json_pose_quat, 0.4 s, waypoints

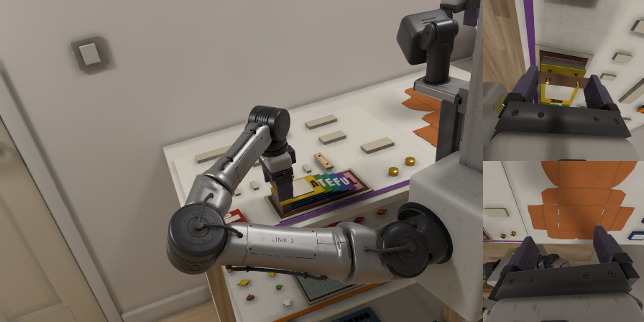R 402 -372 273, 0 0 -100, 0 -100 0, 94. L 356 288 74, 0 0 -100, 98 -20 0, 79. Base. Camera -381 684 684, 78 -33 -53, -48 -86 -16
{"right": {"position": [0.402, -0.372, 0.273], "rotation": [0.000, 1.000, 0.000, 0.000], "gripper": 0.094}, "left": {"position": [0.356, 0.288, 0.074], "rotation": [0.000, 0.776, 0.630, 0.001], "gripper": 0.079}, "base": [0.000, 0.000, 0.000]}

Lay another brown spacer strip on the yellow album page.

{"left": {"position": [0.356, 0.288, 0.056], "rotation": [-0.001, 0.774, 0.633, 0.000], "gripper": 0.070}}
